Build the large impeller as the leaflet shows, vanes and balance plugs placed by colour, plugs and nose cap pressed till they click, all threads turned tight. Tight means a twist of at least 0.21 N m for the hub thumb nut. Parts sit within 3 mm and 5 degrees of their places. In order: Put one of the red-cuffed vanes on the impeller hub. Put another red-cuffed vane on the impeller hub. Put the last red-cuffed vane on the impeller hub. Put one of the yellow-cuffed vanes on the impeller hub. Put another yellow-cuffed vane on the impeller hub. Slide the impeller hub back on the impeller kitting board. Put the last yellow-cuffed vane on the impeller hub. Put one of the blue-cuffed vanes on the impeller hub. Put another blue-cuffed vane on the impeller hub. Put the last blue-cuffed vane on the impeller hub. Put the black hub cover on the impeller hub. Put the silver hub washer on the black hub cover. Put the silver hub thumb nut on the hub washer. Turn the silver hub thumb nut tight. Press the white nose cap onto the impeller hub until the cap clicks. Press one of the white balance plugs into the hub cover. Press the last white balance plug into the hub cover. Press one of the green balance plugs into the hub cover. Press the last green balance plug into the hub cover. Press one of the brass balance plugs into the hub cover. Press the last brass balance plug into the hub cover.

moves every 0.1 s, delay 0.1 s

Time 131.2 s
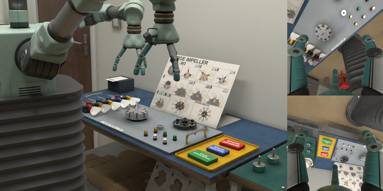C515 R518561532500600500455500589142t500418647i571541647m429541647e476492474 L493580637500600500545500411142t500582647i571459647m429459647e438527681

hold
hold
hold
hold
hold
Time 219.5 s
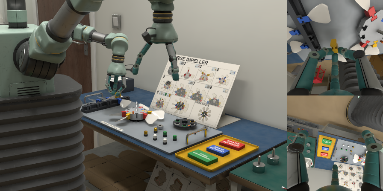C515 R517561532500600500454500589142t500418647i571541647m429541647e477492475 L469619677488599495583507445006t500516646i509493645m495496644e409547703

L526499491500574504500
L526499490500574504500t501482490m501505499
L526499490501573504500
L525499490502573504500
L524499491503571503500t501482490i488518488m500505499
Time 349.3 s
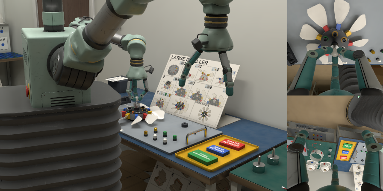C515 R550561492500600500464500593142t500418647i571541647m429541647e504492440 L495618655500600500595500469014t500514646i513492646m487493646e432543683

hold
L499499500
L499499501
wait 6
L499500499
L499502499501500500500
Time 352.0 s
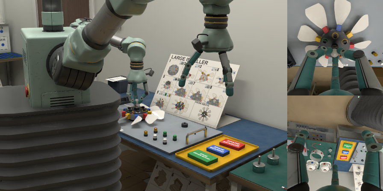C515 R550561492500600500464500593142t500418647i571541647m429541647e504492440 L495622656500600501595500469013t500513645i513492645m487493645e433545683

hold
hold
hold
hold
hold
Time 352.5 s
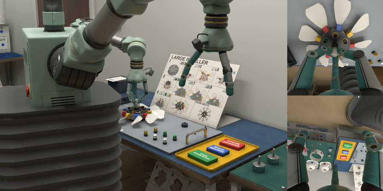C515 R550561493500600500464500593142t500418647i571541647m429541647e504492440 L495621656500600500595501469014t500514645i513492646m487493646e432544683

Lm523511485
hold
hold
L499498500t500491496i488507494m512506494
L499499499t500501500i499500500m500501500
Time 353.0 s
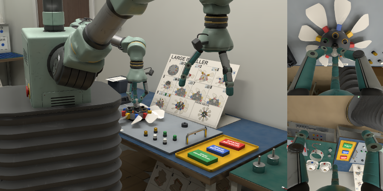C515 R550561493500600500464500593142t500418647i571541647m429541647e504492440 L495621656500600500595500469014t500514645i514492646m487493646e432544683

Lt500501500i501499500m499499500
L499499499t500502499i502499499m498499499
Lt500503499i503498499m498498499
L499496500i503498500m497498500
L499487499t500503500
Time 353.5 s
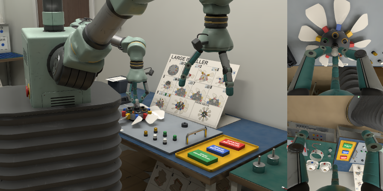C515 R550561492500600500464500593142t500418647i571541647m429541647e504492440 L495621656500600501595500469021t500518645i517490646m484491646e432544683

L501477495500499500500t500503501m498498501
L506476477500494500500
L513483455500489500500t500502501i501500500m499499500
L519493433500484500500m499499500e554495486
L523501421500482500500
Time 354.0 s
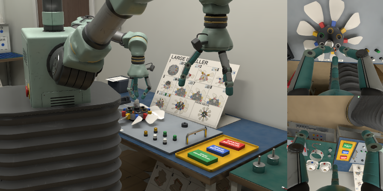C515 R550561493500600500464500593142t500418647i571541647m429541647e504492440 L498614646500600501598500478027t500522646i519489646m481489646e440541681

L525505415500480500500t500501500
L525507413499479500500
L525508412499479500500
L523510413499479499500
L521516420499481499500
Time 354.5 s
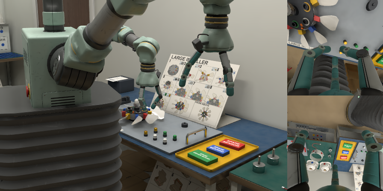C515 R550561492500600500464500593142t500418647i571541647m429541647e504492440 L508617616499600501600500502028t500522646i519489646m481489646e463543672

L519523431499483499500
L513532450499488500500
L508536468499492500500
L503533485
L500525495
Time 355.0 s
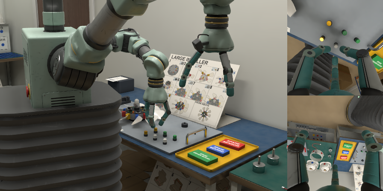C515 R550561492500600500464500593142t500418647i571541647m429541647e504492440 L514628593499600500598501521028t500523646i519489646m481489646e484553656

L499514499
L499506500500500499500
hold
hold
hold
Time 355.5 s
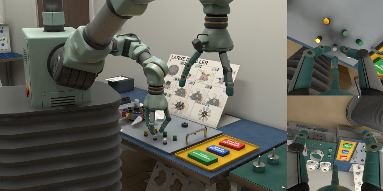C515 R550561492500600500464500593142t500418647i571541647m429541647e504492440 L515633592500600500598500522028t500523646i519489646m481489646e485558654

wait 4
L498499501
hold
hold
L499499501
hold
hold
L498503501t500495500i497502500m504502500
L497508501
L497511501t500495500i496502500m504503500
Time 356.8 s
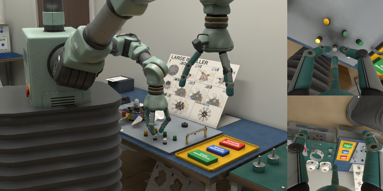C515 R550561492500600500464500593142t500418647i571541647m429541647e504492440 L515633593500600500598500521025t500520646i518490646m482490647e485558654

L498511501t500495500i496502500m504503500
L499509501t500495500i496502500m504503500
Lt500495500i496502500m504502500
L499503500t500495500i496502500m505502500
Lt500501500i496502500m501500500
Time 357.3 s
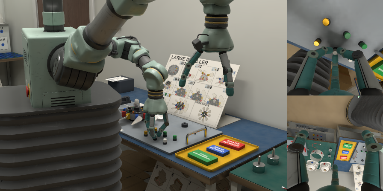C515 R550561492500600500464500593142t500418647i571541647m429541647e504492440 L514637593500600500598500521012t500513647i512493646m488493647e485561654

Lt500498499i498501499m503502498
Lt500492496i492505495m509506494
Lt500487493i487508491m515509491
Lt500488494i487507492m514508492
Lt500491495i490505494m511506494
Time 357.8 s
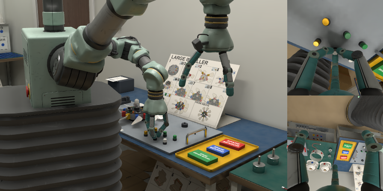C515 R550561492500600500464500593142t500418647i571541647m429541647e504492440 L514637593500600500598500521009t500512646i511494646m489494646e485561654

Lt500491496
L498497501
L498488501
L498477501
L498463503
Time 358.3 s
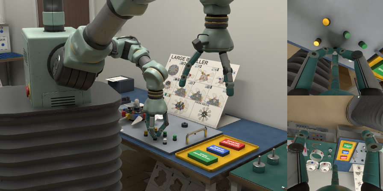C515 R550561492500600500464500593142t500418647i571541647m429541647e504492440 L514636593500600500598500521009t500512646i511494646m489494646e485561654

L497453505500499500500e497466507
L494446512500498500500
L490445521500496500500
L483452538500492500500
L476464555500489500500
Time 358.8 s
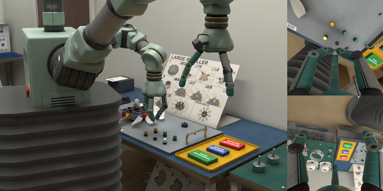C515 R550561492500600500464500593142t500418647i571541647m429541647e504492440 L513618597500600500597500524009t500512646i511494646m489494646e482549658

L470478569500486500500
L466489577500484500500
L464495581500483501500
L463498582500483501500
L463499582500484501500
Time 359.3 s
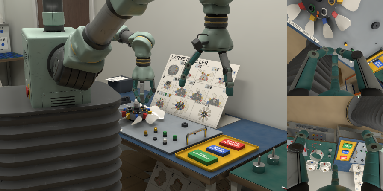C515 R550561492500600500464500593142t500418647i571541647m429541647e504492440 L501611624500600500591500542009t500512646i511494646m489494646e458543674

L464501581500484500500
L467507576501485500500
L470514568501486500500i490506494
L478524549501490500500m510507494
L486530531501493500500
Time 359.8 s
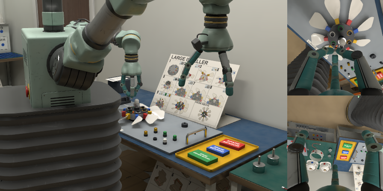C515 R550561492500600500464500593142t500418647i571541647m429541647e504492440 L489614654500600500580500560009t500512646i511494646m489494646e427546683

L493529515
L496523506
L498513501
hold
L499501499
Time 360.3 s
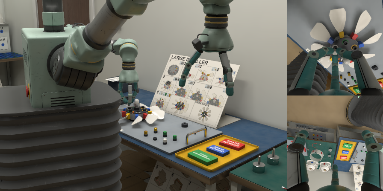C515 R550561493500600500464500593142t500418647i571541647m429541647e504492440 L486623659500600500577500563009t500512646i511494646m489494646e421551684

hold
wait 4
L500499498
hold
hold
hold
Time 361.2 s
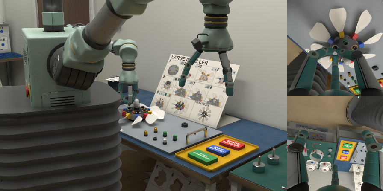C515 R550561493500600500464500593142t500418647i571541647m429541647e504492440 L486624659500600500577500563009t500512646i511494646m489494646e422551684

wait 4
L499500499
L500501499500500499500e502498499
L500503499
L500503499
L499504499
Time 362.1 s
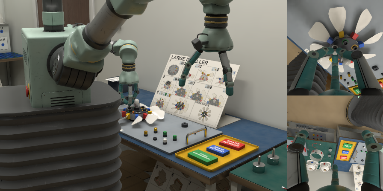C515 R550561493500600500464500593142t500418647i571541647m429541647e504492440 L486624659501600500577499563009t500512646i511494646m489494646e422551684

L499505499
L499506499
L499507499
L500507499
L500508499t500490495i490507494m511507494
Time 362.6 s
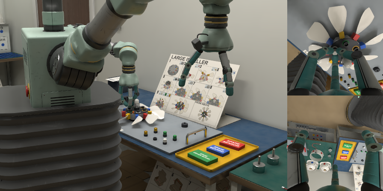C515 R550561493500600500464500593142t500418647i571541647m429541647e504492440 L486627659501600500577499563009t500512646i511494645m489494646e422551684

L500510499t500489494i488508493m512507493
L500512499t500488493i486508492m514509492
L500512499t500487493i485509492
L499510499t500488494i485508492m515509491
L499504499
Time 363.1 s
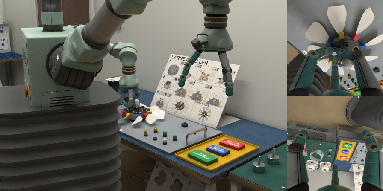C515 R550561492500600500464500593142t500418647i571541647m429541647e504492440 L487628659501600501577498564008t500511645i512494645m490494645e423552684

L498499499
L498496499
L498494499
hold
L498495499
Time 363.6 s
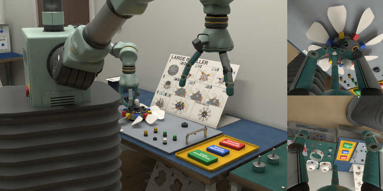C515 R550561493500600500464500593142t500418647i571541647m429541647e504492440 L487627659501600500577499563008t500511646i512494646m490493646e422552684

Lt500492496i489506495m511507494
Lt500490496i488507494m513507493
Lt500489494i487508492m515508491
Lt500487493i485508491m517509490
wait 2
L499498500t500494497i492504496m509505495
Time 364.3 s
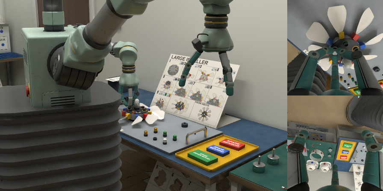C515 R550561493500600500464500593142t500418647i571541647m429541647e504492440 L486626659501600500577499563008t500511646i511494646m489494646e422551684

L499499500t500501500i500501500m500501500
Lt500502500i501499500m499499500
Lt500502500i502499500m498499500
Lt500503499i503498499m497498499
L500497499t500508500i507496500m493496500
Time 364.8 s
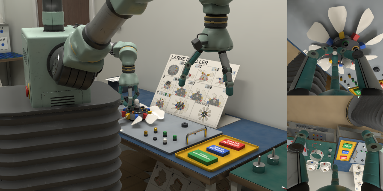C515 R550561493500600500464500593142t500418647i571541647m429541647e504492440 L486626659501600500577499563014t500514646i513493646m487492647e422551684

L499488499i505497500
L499476498
L501462495500502500500t500502500i502499500
L504453489500504500500
L511451475500510500500
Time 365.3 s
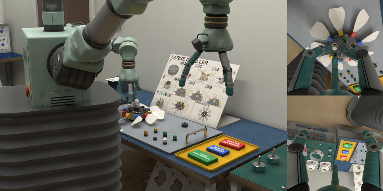C515 R550561493500600500464500593142t500418647i571541647m429541647e504492440 L487619658501600500578499563028t500522646i519489646m480489647e421550684

L518457460500517500500e535475495
L526470444500524501500e553478492
L531483434500529501500e567481486
L534492427500532501500
L535497424500534500500
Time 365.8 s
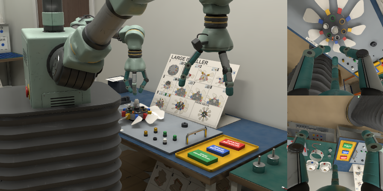C515 R550561493500600500464500593142t500418647i571541647m429541647e504492440 L497606638500600500593499536029t500522646i520489646m480489647e441540680

L535498422500534500500
L535499422500534500500
L535499422499534500500
L536500423499533500500
L534503424499533500500
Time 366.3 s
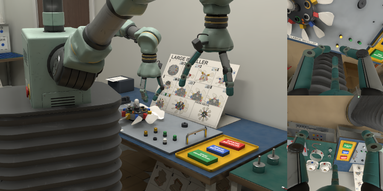C515 R550561492500600500464500593142t500418647i571541647m429541647e504492440 L510606611500600500600500495029t500522646i520489646m480489647e466538669

L533508428500531500500
L528521438500527499500
L522534451500521499500
L514545467499515499500
L508549480499509500500
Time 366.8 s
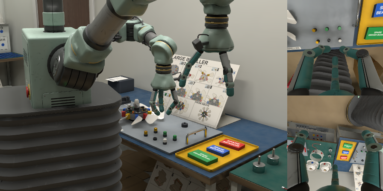C515 R550561492500600500464500593142t500418647i571541647m429541647e503492440 L522613586500600501591501459029t500522646i520489646m480489647e489540649

L503547490499505499500
L500542496
L499532498500501499500
L499523500
hold
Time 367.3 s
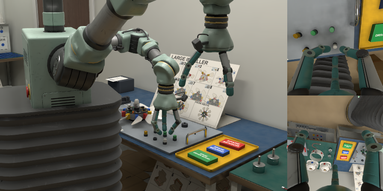C515 R550561492500600500464500593142t500418647i571541647m429541647e503492440 L524631582500600500589500454029t500522646i520489646m480489647e494553643

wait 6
L498499501
hold
hold
hold
L498504502t500496500i497501500m504502500
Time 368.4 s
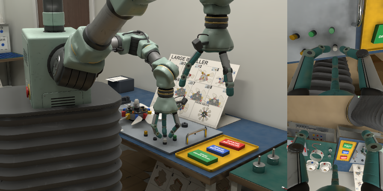C515 R550561492500600500464500593142t500418647i571541647m429541647e503492440 L524632582500600500589500454029t500522646i520489646m480489647e494554643

L498509502t500495500i496502500m505503500
L498512502m505503500
L499512501t500495500i496502500m505503499
L499509501t500495500i496502500m505503499
L499506501t500495500i496502500m505503500
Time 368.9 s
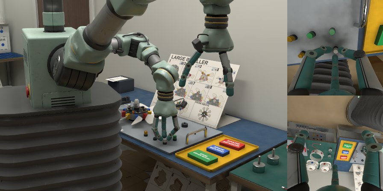C515 R550561492500600500464500593142t500418647i571541647m429541647e503492440 L523636583500600500589500454017t500516646i515491646m486492647e494556643

Lt500498500i496502500
L498501501t500501500i496502500m499500500
Li496502500
Lt500497499i498501499m504502498
Lt500491496i493504496m511506495
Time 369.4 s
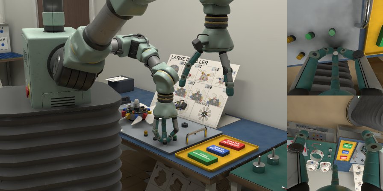C515 R550561492500600500464500593142t500418647i571541647m429541647e503492440 L523637583500600500589500454012t500515647i511494647m487493647e494557643

Lt500488495i490506494m514508493
Li490506494
hold
L499497501
L499489501t500490495
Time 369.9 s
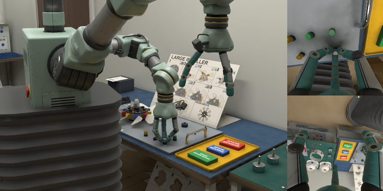C515 R550561492500600500464500593142t500418647i571541647m429541647e503492440 L523638583500600500589500454009t500513647i510494646m489494647e494558643

L498478501
L498466503500501500500
L496457506500503500500
L493452514500506500500
L488452525500510500500
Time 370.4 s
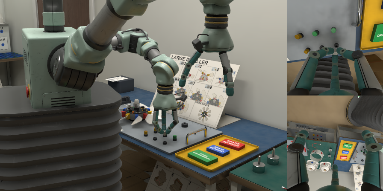C515 R550561492500600500464500593142t500418647i571541647m429541647e503492440 L523628584500600500588500452009t500513647i510494646m490493647e493552644

L482461541500516500500
L475472555500522500500
L471484567500527501500m511509494
L468492573500530501500
L467496576500531501500
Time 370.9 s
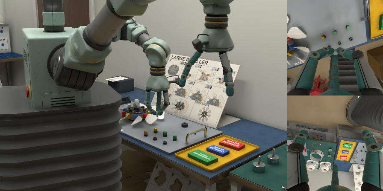C515 R550561492500600500464500593142t500418647i571541647m429541647e503492440 L516615602500600500573500432009t500513647i510494646m489494647e481540658

L466498576500531500500t500489495i488507493m513510492
L466499576500531500500t500488494i487507492m514510491
L467500574500531500500t500486493i485508490m516511489
L470502569500529500500
L473506562500525500500i486508491
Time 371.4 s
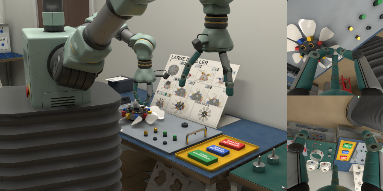C515 R550561492500600500464500593142t500418647i571541647m429541647e503492440 L503615631500600500539500408008t500513647i510494646m490494647e455537675

L479514546500519500500
L486520531501513500500t500489494i489507493m513510492
L492521516t500491495i491505494m510509493e495508502
L496518507t500490495
hold
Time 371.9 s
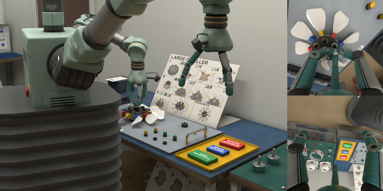C515 R550561493500600500464500593142t500418647i571541647m429541647e504492440 L496621647500600500519500402009t500514647i510495646m489494647e439540681

L499505500i491505495
L499501499500500500500
hold
hold
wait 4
L500499499
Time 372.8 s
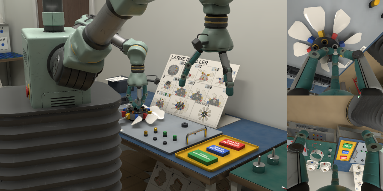C515 R550561492500600500464500593142t500418647i571541647m429541647e504492440 L496623647500600500518500402009t500513646i510494645m489494647e439540681

hold
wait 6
L499499500500500501500
L499500501
L499501501
L499502501500500501500
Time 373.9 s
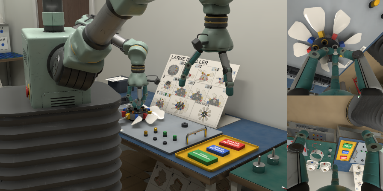C515 R550561492500600500464500593142t500418647i571541647m429541647e504492440 L497624647499600500518500402009t500513646i510494645m489494647e440540681

L499502500
L499503500
L499504499i492506496
L499505499
L499505500
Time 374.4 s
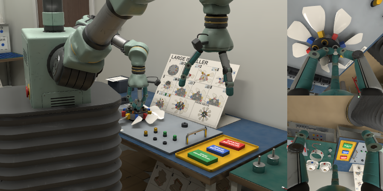C515 R550561492500600500464500593142t500418647i571541647m429541647e504492440 L497625647498600500518500402009t500513646i510494646m489494647e441541681

L499506500
L499507500
L499508500
L499510501t499488494i490506494m512510493
L499512501t499487494i488507493m513511492
